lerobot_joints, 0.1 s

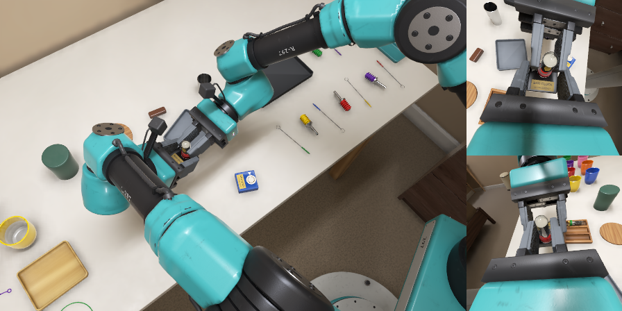R joints -2 53 80 77 56 50, 715 -14 168, 25 95 -20, 97 -25 0, 23. L joints -8 60 60 40 74 70, 720 6 153, -22 -82 -53, -97 26 1, 50. Camera 481 272 872, 18 -41 -90, -86 -51 5
{"right_j1.pos": -2.1, "right_j2.pos": 53.2, "right_j3.pos": 80.3, "right_j4.pos": 77.5, "right_j5.pos": 56.2, "right_j6.pos": 50.0, "right_grip.pos": 24, "left_j1.pos": -8.4, "left_j2.pos": 60.2, "left_j3.pos": 60.4, "left_j4.pos": 39.7, "left_j5.pos": 73.8, "left_j6.pos": 70.2, "left_grip.pos": 53}

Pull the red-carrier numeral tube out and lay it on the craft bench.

{"right_j1.pos": -2.4, "right_j2.pos": 52.4, "right_j3.pos": 80.3, "right_j4.pos": 77.4, "right_j5.pos": 56.5, "right_j6.pos": 50.8, "right_grip.pos": 0, "left_j1.pos": -8.4, "left_j2.pos": 60.3, "left_j3.pos": 60.5, "left_j4.pos": 39.4, "left_j5.pos": 73.5, "left_j6.pos": 70.2, "left_grip.pos": 42}
